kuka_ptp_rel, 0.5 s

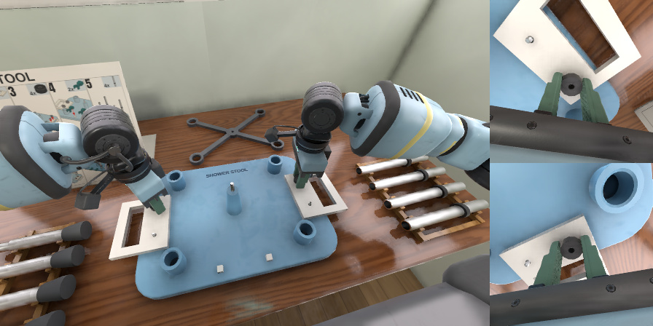R joints 112 48 -76 111 82 -97 165, 503 -230 48, -1 -1 -100, 97 -24 0, 27. L joints 125 33 -92 104 -92 87 -165, 514 129 47, -1 0 -100, 83 56 0, 26. Torso joints 246. Base. Camera 239 -19 444, 65 -16 -74, -24 -97 0

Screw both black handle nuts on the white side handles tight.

R: PTP_REL {A1 1.67, A2 0.44, A3 -1.74, A4 0.15, A5 0.87, A6 1.30, A7 -37.65}
R: GRIP(36.6)
L: PTP_REL {A1 -0.45, A2 0.18, A3 0.81, A4 0.38, A5 -0.49, A6 0.24, A7 27.55}
L: GRIP(35.8)
SET_torso({t1 -0.8})
